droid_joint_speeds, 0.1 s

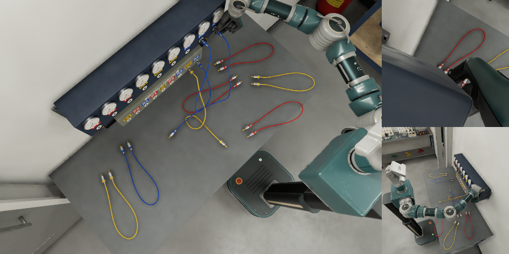R joints 89 27 -82 54 -98 89 -52, 715 -140 328, 21 60 -77, -8 -78 -63, 14, tips 10 28 124, 22 56 125, 5 58 126, -10 43 56, -22 42 51. Torso joints 868. Base. Camera 323 391 1322, 16 -15 -97, -69 -73 0

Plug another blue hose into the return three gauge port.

[-0.05, 0.40, -0.03, 0.90, -0.23, -0.23, 0.85, 0.74, 0.022, -0.043, 0.008, -0.005, 0.106, 0.008, -0.004, 0.091, -0.002, 0.002, -0.013, 0.021, -0.004, -0.010, 0.031, 0.000, 0.000, 0.000, 0.00]
